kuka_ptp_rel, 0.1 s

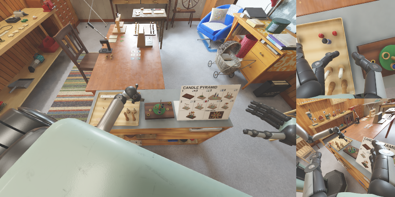R joints -29 68 32 116 -55 45 144, 426 -283 445, 25 93 -27, 94 -30 -14, 126, tips 0 -75 145, 23 74 147, 0 74 147, -23 74 147. L joints -1 11 3 99 -27 -74 125, 541 290 94, 38 6 -92, 13 -99 -1, 32, tips 0 25 145, 23 -102 129, 0 -24 147, -23 -102 129. Torso joints 870. Base. Head 22 56. Camera 119 25 835, 52 21 -83, 38 -93 0

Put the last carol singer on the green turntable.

R: PTP_REL {A1 -0.03, A2 -0.03, A3 0.06, A4 0.01, A5 -0.04, A6 0.01, A7 -0.02}
L: PTP_REL {A1 0.47, A2 0.45, A3 1.68, A4 -1.54, A5 1.22, A6 1.51, A7 0.04}
L: GRIP(32.5)
